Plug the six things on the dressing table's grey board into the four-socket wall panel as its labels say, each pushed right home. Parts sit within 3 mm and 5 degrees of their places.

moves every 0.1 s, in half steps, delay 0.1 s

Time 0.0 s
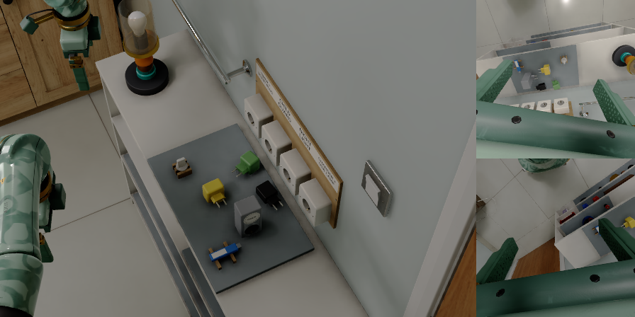C556 R410803418499600499494501600110e416747345 L417799512501600500495500600110e345743521

hold
B501501499
B504502497
R500500500 L500500500 B509505495
B514507492
B518509489
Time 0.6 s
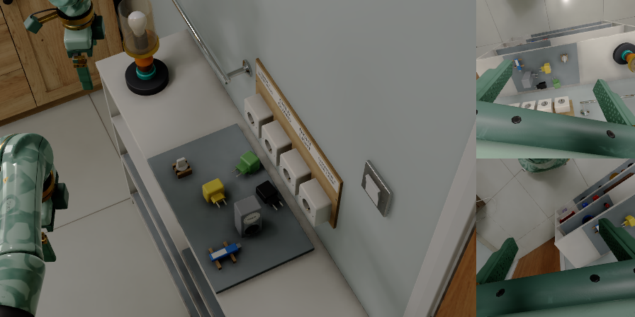C556 R413803419500600499496501600110e418747346 L422799513501600500496500600110e350743523

B522511487
B525513485
B527514484
B529515482
B530516482
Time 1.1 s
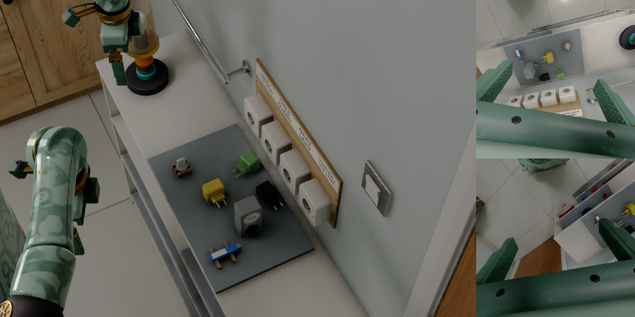C556 R428803422499600499501501600110e428747349 L441799516501600500502500600110e370743530

B531516481
B532516481
B531516482
B528515483
B526513484
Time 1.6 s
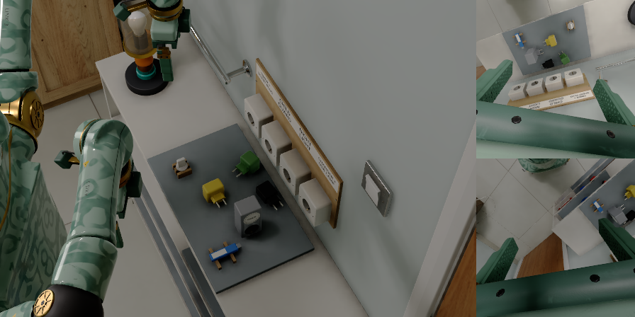C556 R445804425499600499508501600110e440747353 L465799518501600500509500600110e394743537

B524512486
B520510488
B516509490
B512507493
B508504496
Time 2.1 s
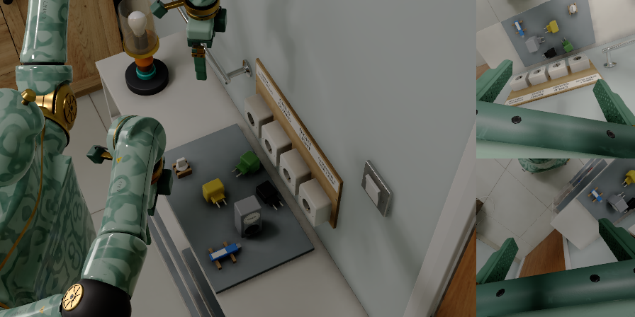C556 R456804427499600499512501599110e448747354 L480799518501600500513500599110e410743540

hold
hold
hold
hold
hold
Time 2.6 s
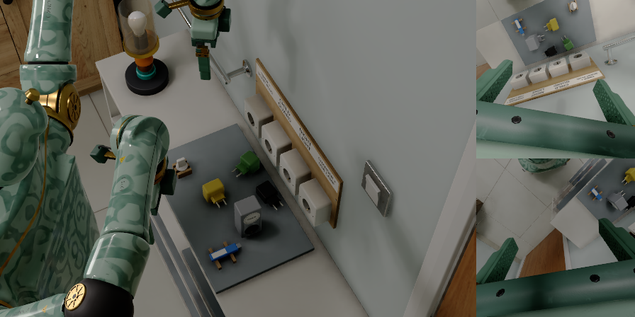C556 R456803426499600500513501599110e449747354 L480799518501600500513500599110e411743540

hold
hold
hold
hold
hold
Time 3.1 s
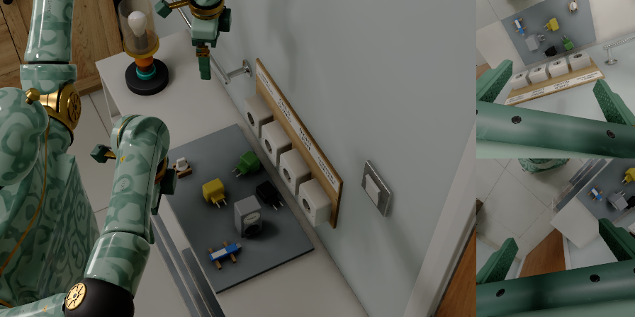C556 R456803426499600499513501599110e449747354 L480799518501600500513500599110e411743540

L494520503500496500460
L489544506500494500460
L482570514500490500460
L477588517500486500464
L475596518500484500500
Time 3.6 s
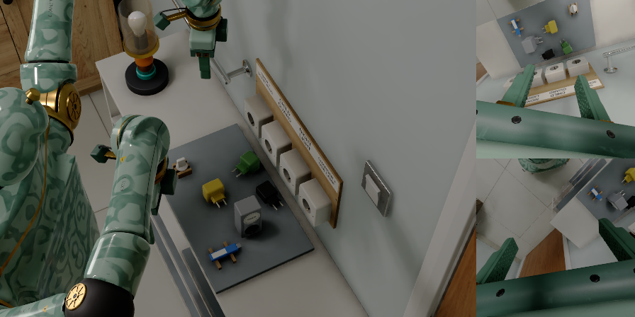C556 R456803426499600500513501599110e449747354 L477813521501600500506500600034e409749545

L475598515500484500500
L475600515500484500500e494548530
L474600517500484500500e494548527
L474598517500484500500e497540521
L474598517501484499500e501534517
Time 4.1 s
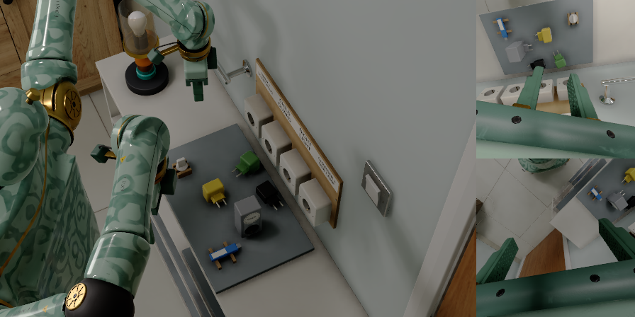C556 R456803427499600500513501599110e449747354 L471840525501600500490500600034e408761553

L474600517501484499500
L477598517500484500500
L475600518500484500500
L475600518501484501500
L474600517501484501500
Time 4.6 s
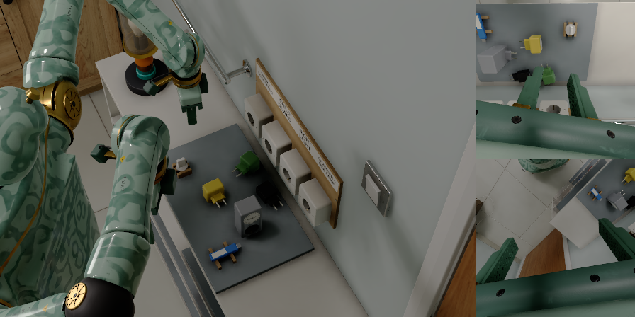C556 R456803426499600500513501599110e449747354 L465868530500600500476500597034e411771556

L475600518501484499500
L475600518501484499500
L475600518500484500500
L475598518500486500500
L477590517501486499500
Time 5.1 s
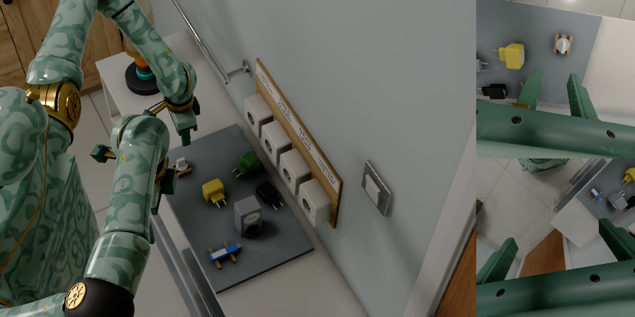C556 R456803426499600500513501599110e449747354 L458895535500600500462500592034e416787559

L481572512501488499500
L488550508501492499500
L493524505
L499506501500498500500
hold
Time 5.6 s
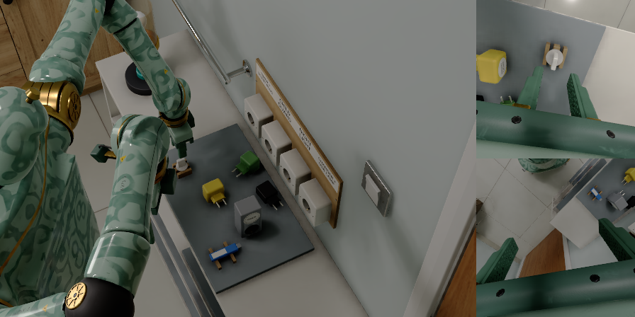C556 R456803426499600500513501599110e449747354 L455907537501600500456500590034e417795559

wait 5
L500498500
hold
hold
hold
L499514499
L500530497
